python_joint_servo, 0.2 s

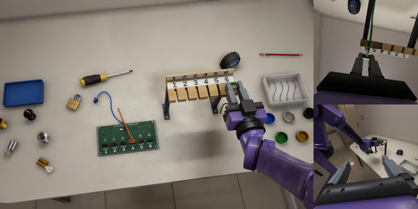R joints 153 35 37 111 51 -58 99, 426 13 433, -12 94 -31, 99 11 -4, 94. L joints 152 -11 -15 132 17 56 -13, 531 433 275, 76 60 -24, -62 78 0, 21. Torso joints 756. Camera 107 440 989, 35 19 -92, 52 -86 2
right.servo_j([2.671, 0.606, 0.650, 1.934, 0.898, -1.012, 1.727])
right.gripper.move(0.094)
left.servo_j([2.657, -0.184, -0.267, 2.301, 0.289, 0.981, -0.219])
left.gripper.move(0.021)
torso.move(0.756)

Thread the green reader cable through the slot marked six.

left.servo_j([2.610, -0.153, -0.293, 2.238, 0.270, 0.968, -0.219])
left.gripper.move(0.000)
